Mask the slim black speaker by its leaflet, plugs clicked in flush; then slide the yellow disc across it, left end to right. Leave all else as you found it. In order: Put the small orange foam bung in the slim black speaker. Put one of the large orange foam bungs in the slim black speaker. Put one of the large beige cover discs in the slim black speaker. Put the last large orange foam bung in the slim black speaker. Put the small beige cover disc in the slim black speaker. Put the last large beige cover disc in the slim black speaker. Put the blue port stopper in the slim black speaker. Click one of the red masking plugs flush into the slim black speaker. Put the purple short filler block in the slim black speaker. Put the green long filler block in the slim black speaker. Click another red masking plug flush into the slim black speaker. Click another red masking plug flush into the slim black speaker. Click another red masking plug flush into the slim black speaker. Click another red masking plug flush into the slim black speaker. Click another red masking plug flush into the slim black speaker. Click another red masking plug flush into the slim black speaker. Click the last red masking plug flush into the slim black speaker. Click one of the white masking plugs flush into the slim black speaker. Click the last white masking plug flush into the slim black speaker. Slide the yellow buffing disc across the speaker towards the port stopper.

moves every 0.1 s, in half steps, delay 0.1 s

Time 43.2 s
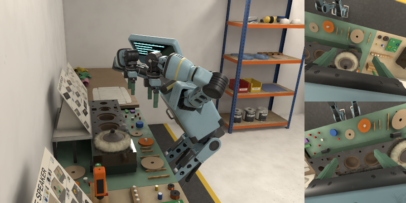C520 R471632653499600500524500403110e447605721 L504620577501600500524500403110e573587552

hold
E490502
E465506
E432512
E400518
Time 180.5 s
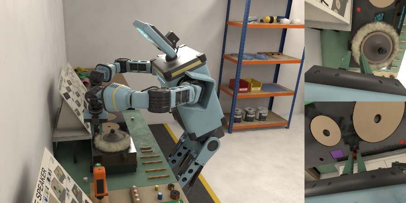C520 R409670672486599497524500403012e448612745 L437657560497598520599500515027e509597524

L515518403504464501500
L518538406506464501500
L518556414505468503500
L513580437501476502500
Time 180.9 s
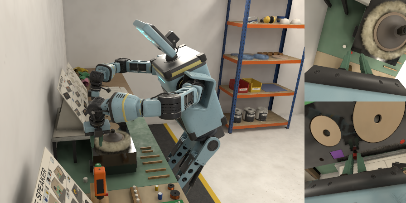C520 R409670673486599497524500403012e448612745 L440663539490597523591500541027e520601518

L508600465502486500500e503532497
L503610486
L501608496
L502596500
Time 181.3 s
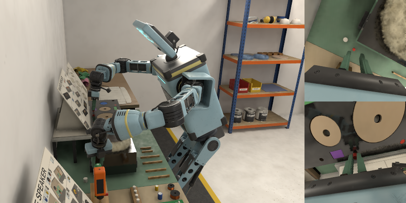C520 R409670673486599497524500403012e448612745 L441685532488596523587499549027e522609516

L502578500
L500544500
hold
hold
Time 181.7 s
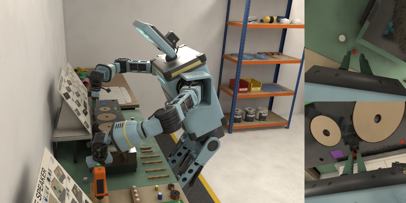C520 R409670672486599497524500403012e448612745 L441699532488596523587500549027e520616518

hold
R500508498 L497508503
R500514498 L494518509498500501500
R500514500 L494524507
R500510500 L497522503500500500500
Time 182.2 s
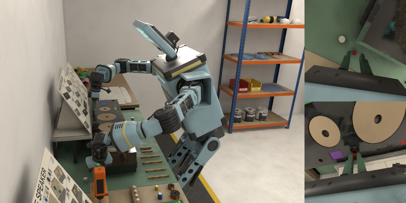C520 R409671672486599497524500403012e448613745 L441700533487597523587500549027e519617518

R500514500 L500514500
R500518500e500502500 L500508500e495496503
R500514500
hold
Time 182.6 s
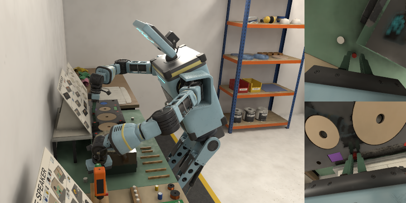C520 R409675672486599497524500403012e448614745 L441704533487597522587500549027e517618519

hold
hold
R500504500500500500512 L500500500500500500473
hold
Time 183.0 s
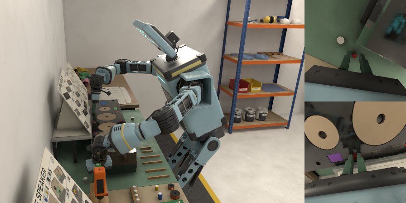C520 R409675672486599497524500403013e448614745 L441704533487597522587500549027e517618519

hold
hold
R500496500
R492480498
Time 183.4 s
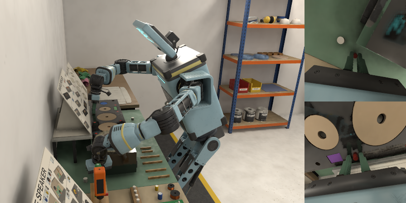C520 R409676672486599497524500403024e448614745 L441704533487597522587500549012e517618519

R486466499
R490474500
hold
hold
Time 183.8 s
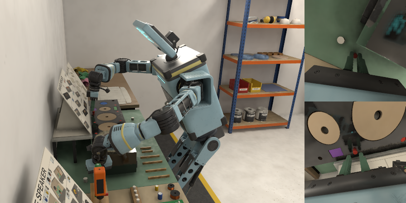C520 R407671672486599497524500403024e447612744 L441704533487597522587500549012e517618519

R500500500500500500476
hold
hold
hold
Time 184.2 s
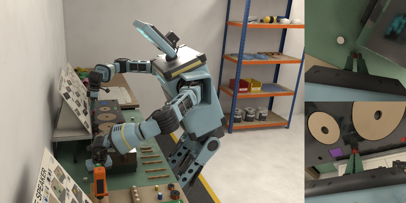C520 R407671672486599497524500403000e447612744 L441704533487597522587500549012e517618519

R500504500
R498514500
R498526500
R500528500
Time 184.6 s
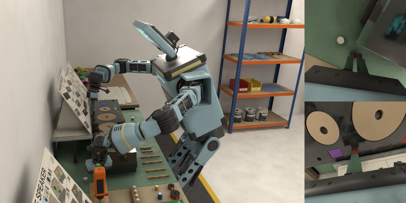C520 R407673672486599497524500403000e447613744 L441704533487597522587500549012e517618519

R502530499
R500526498 L498494500
R500526498 L498484500
R500520498 L498474500
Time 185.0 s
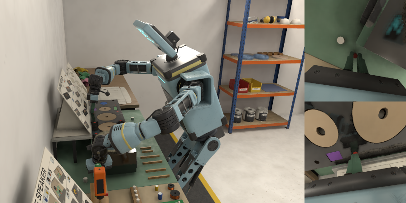C520 R407676672486599497524500403000e448615744 L441703533487597522587500549012e517618519

R500516498498500500530 L498470500
R500492498 L498474500
R500470498e498480500 L498482500
R498466500 L498490500
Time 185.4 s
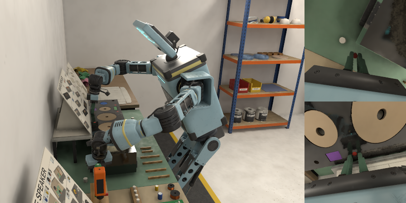C520 R407675672486599496524500403025e447615744 L441697533487597522587500549012e519615518

hold
hold
R500500500
hold
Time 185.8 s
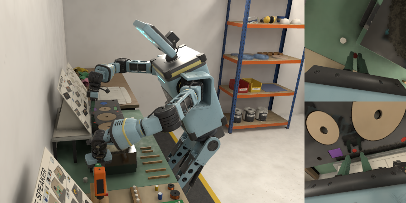C520 R407671672486599496524500403030e447612744 L440696533487597522587500549012e519615518

hold
R501474502 L500464500
R503452507502504499500 L500426500
R511460525503514497500 L498400500
R520486546501526494497 L501398502e514456493
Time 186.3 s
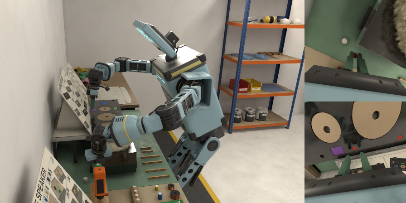C520 R407666673486599497523500403030e448610744 L440688533487597522587501549012e521612517

R523500561500534492500 L502392511500502498500
R524502565500536490500 L505394522500504498500
R526502566500536490500e525494549 L513404542500508498500
R528502564500536490500 L519416560500512500500
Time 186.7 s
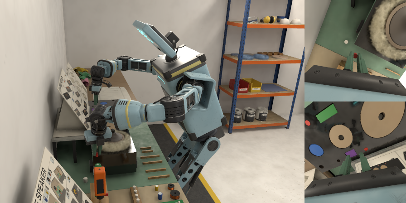C520 R412664685491600500500500400027e451610754 L441665535488597522588500547012e524603516

R526502566498538489500 L525430578500516500500
R526504566498538489500 L528444589502518499500e501472502
R526506564498536489500 L530462598502518499500
R527506562496536491500 L533474602500520500500
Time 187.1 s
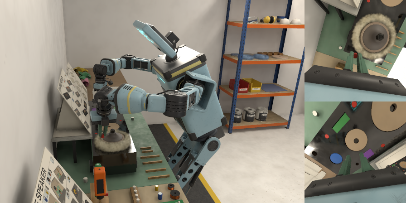C520 R418665699499600500472500404027e458609765 L446650551490597524593500537012e525597516

R526508564496536491500 L537486605500522500500
R524506563496538491500 L535492605502522499500
R525506561494538492500 L535504605502520499500e467488517
R525508561494536492500 L533516602502520500500e460490519
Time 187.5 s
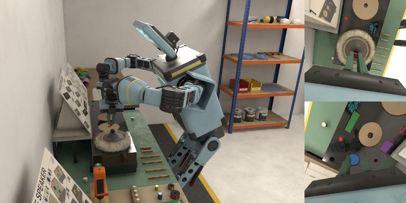C520 R423666713505600497446500416027e468610776 L454646574494597525598500522012e522594518

R524508563494536492500 L534534598502520500500e458496523
R524510563494536492500 L534552592502518499500
R525506561493536494500 L528562583500516500500
R523508561493538494500 L526572574500516500500
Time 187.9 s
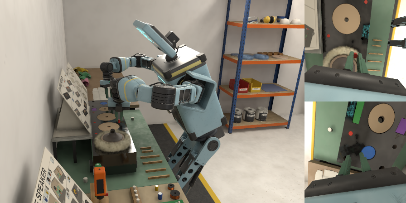C520 R429668726509599489425500434027e480610785 L461653595498597525600500508012e512593523

R523510561493538494500 L520572556502512500500
R523512561491536494500 L514562536502508500500
R523512561491536496500 L508536518
R520518556492534498500 L503512507
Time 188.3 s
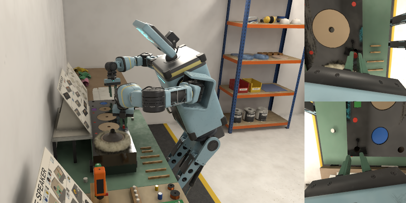C520 R434670740509598481409500458027e493610793 L465668607500597526600500499012e503600528

R515536541494524499500
R507558522496512499500
R500584508
R498600501500502500500
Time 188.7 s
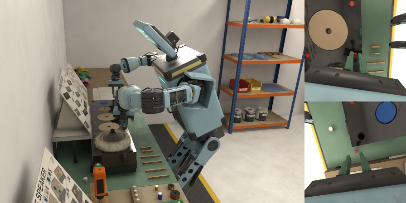C520 R437678749506597475403500475027e502609796 L466669608500597526600500498012e503601529

R500596500
R500578500
R500544500502500500500
hold
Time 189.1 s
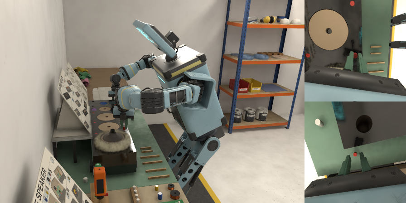C520 R437698749506596475403500476027e497613794 L466669608500597526600500499012e503600529

hold
hold
hold
R501508502 L500508502e498496501
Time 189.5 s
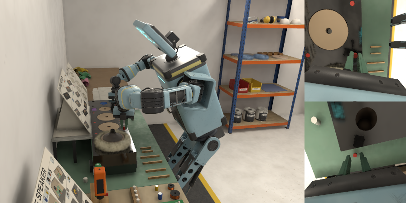C520 R437699749506597475403500476027e496613794 L466669608500597526600500499012e503600528

R503518503 L497514503
R502522500 L497514503
R500522500 L500512502
R500516500 L500514500
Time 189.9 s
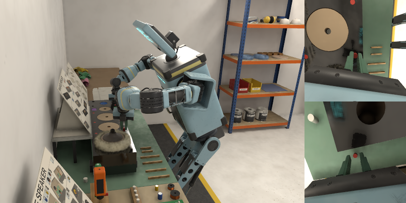C520 R437703749506597475403500476027e496614793 L465672609500597526600500499012e502601529

R500510498 L500518500
hold
hold
hold
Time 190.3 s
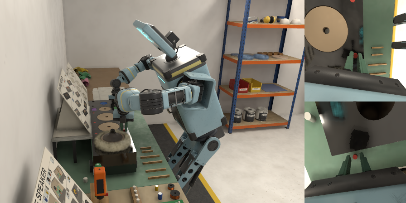C520 R437705749506597475403500475027e495615793 L465674609500597526600500499012e501602529

R500500502500500500473 L500504500500500500512
hold
hold
hold
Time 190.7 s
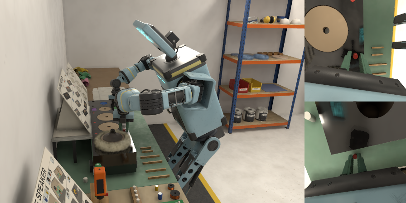C520 R437705749506597475403500475013e495615793 L465674609500597526600500499024e501602529

L501492504
L502474511
L501470513500500500476
L502484509
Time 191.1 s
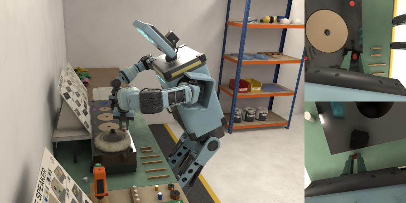C520 R437705749506597475403500475012e495615793 L465672610500597526600500499024e501601530

L501496502
hold
hold
hold
L500506500
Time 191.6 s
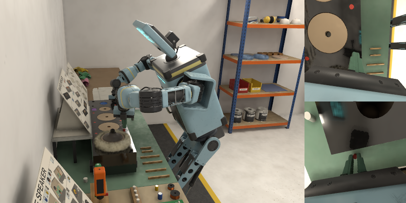C520 R437705749506597475403500476012e495615793 L466670611500597526600500499000e501600530

L500520500
L500528500
L500530500
R500496500 L500528500
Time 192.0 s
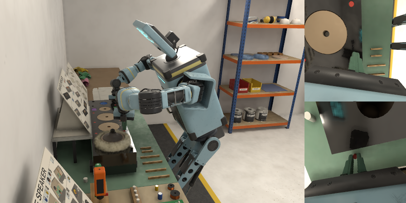C520 R437705749506597475403500476012e495615793 L466673611500597526600500499000e500602530

R500488500 L500528498e495506505
R500478500 L500522498
R500470500 L500524498
R499470498 L500510498499500498530
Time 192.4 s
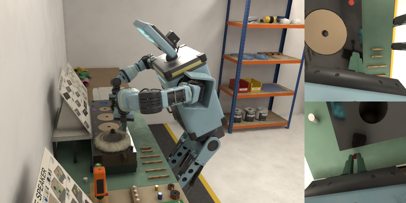C520 R438702750506597475403500476012e496614793 L466674611500596526600501499000e500602531

R496478499 L500484498
R498486500 L500470498
L500476500
hold
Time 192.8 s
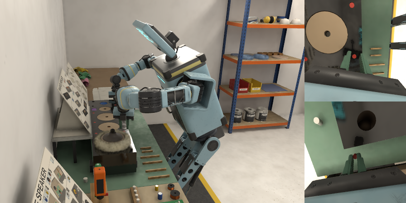C520 R438697749506597475403500476012e497613794 L466671611501597526600500499030e500601530

hold
hold
hold
hold
R496464499 L477476484
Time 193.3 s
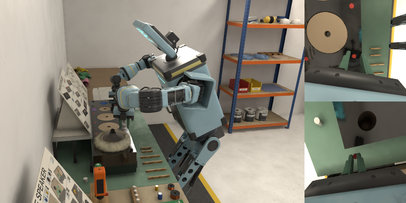C520 R438697749506597475403500476012e497612794 L466670611501597526600500499030e501600530

R490428498498498500500 L452454466500500502500
R479408495498496500500 L434450450
R463406489500492500500 L426458439500500500504
R445414481500486500500 L422466428e502490500
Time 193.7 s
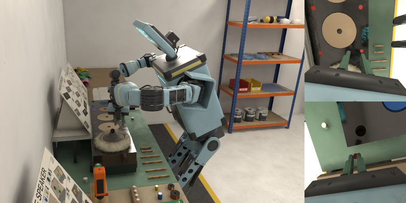C520 R435684749506596474403499474012e499611795 L457663604500597526600500498030e502598529

R430428473500482498500e433498472 L424474421e502492499
R421450459500480498500e415494459 L430486414
R416470447500476500500e408498447 L437496409498500501500
R421488432500474500500 L445502403
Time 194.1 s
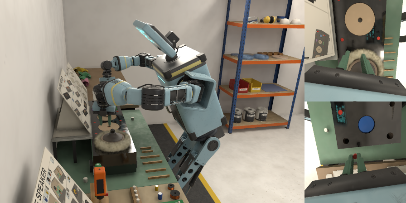C520 R421669743510596475407500463012e485610789 L441656588500596527600500498034e503597529

R430496420501474502500 L452498400
R443502411501474502500 L463504397
R457500404500474502500 L469506394498500500500e502506499
R473500397500474502500 L476512392e500506500
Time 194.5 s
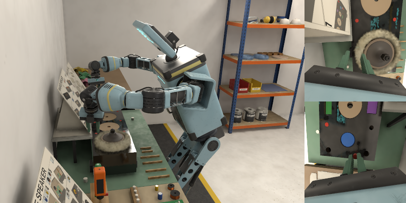C520 R405667726514597478417500445012e466611774 L430657566500596526600500498034e504600528

R484502402500478500500 L484520394e500516498
R493514424500484500500 L493542400e499526498
R497520452500490500500 L498560413e496532499
R499514479 L500582440e491538504
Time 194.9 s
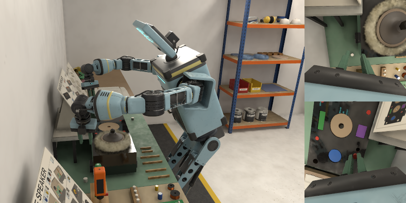C520 R401668706518597481427500432012e455612760 L427662543500596526600500498034e503603528

L500598467
L501608486498500500500
L501610496
L500596500
